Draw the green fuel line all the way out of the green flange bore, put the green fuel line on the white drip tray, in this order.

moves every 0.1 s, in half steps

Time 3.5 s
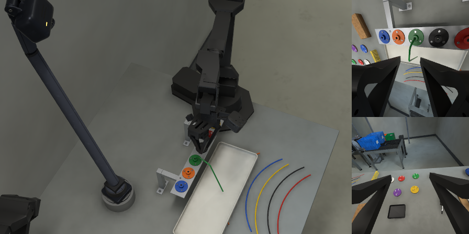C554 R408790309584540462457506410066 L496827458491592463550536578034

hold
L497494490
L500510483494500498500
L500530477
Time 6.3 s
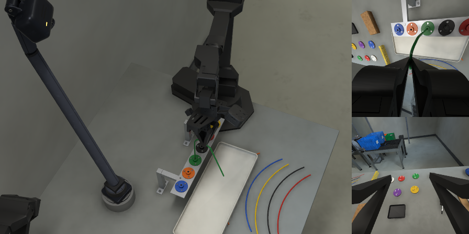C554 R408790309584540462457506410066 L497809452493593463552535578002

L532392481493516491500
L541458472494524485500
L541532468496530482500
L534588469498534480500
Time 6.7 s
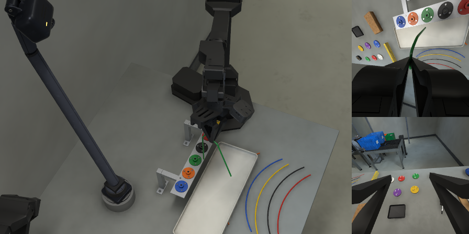C554 R408790309584540462457506410066 L503804448495592461565532569002

L524618479499536478500
L511620491499534478500
L501604498500530481500
L495578502499524485500
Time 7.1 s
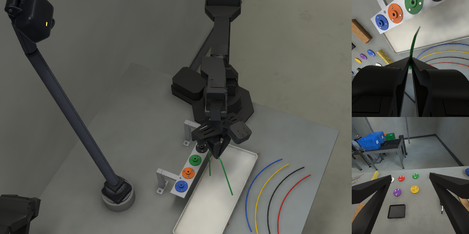C554 R408790309584540462457506410066 L505821447498592462579525556002

L493554502499518489500
L493532502
hold
hold
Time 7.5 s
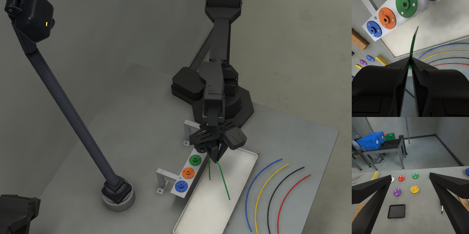C554 R408790309584540462457506410066 L504827447499592462583522551002

hold
L498526499498502499500
L500550500497504497500
L519562511
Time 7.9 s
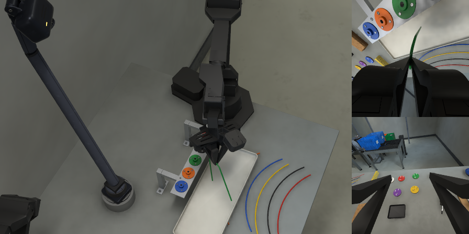C554 R408790309584540462457506410066 L504831447500592461584522551002

L544558526
L570550541
L587540554
L584542563
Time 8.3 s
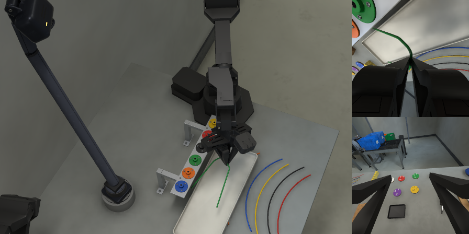C554 R408790309584540462457506410066 L514840453500593463585520549002

L574550566
L561564563
L548578557
L537580545
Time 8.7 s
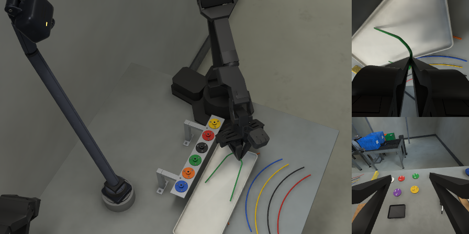C554 R408790309584540462457506410066 L523852463499593462585520549002

L529574533
L522568522498496499500
L516558516
L511540510500496500500
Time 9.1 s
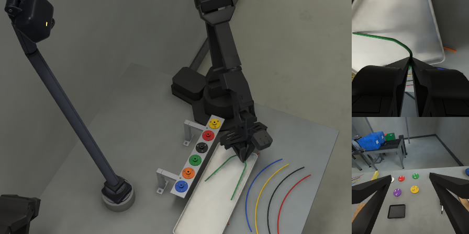C554 R408790309584540462457506410066 L526861467500592461585521549002

L506524506
hold
hold
hold
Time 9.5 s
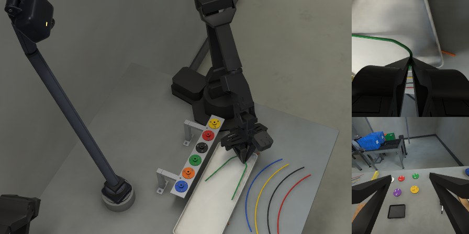C554 R408790309584540462457506410066 L526863467500592461584521550002

L502502501500500500522
hold
hold
hold
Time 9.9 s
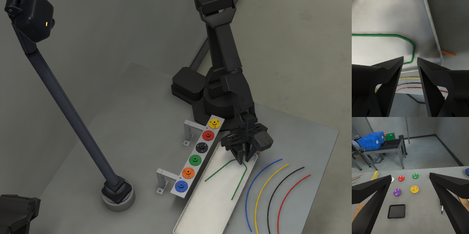C554 R408790309584540462457506410066 L526863467500592461584521549024

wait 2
L500494500
L499456502
L501412504
L501372504
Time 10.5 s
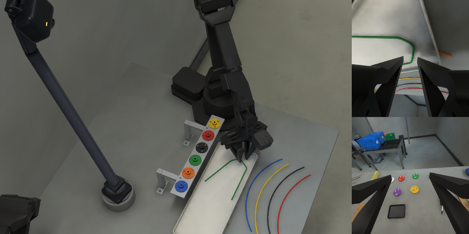C554 R408790309584540462457506410066 L526860469499593463584521551024

L502352511
L504348525
L505352535
L505386529
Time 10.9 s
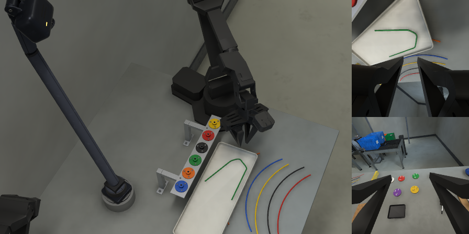C554 R408790309584540462457506410066 L526840472499593463584521550024

hold
L502460505
hold
hold
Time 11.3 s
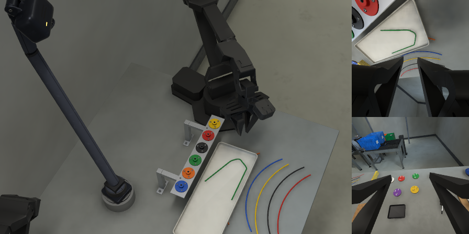C554 R408790309584540462457506410066 L526833475499593463584521550024

L504482495
hold
hold
hold
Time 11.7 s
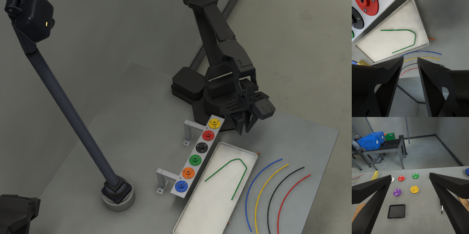C554 R408790309584540462457506410066 L526833475499593463584521550024

hold
hold
hold
hold
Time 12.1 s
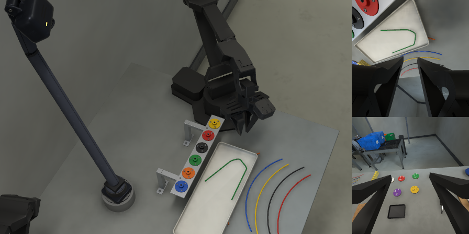C554 R408790309584540462457506410066 L526833475499593463584521550024

done
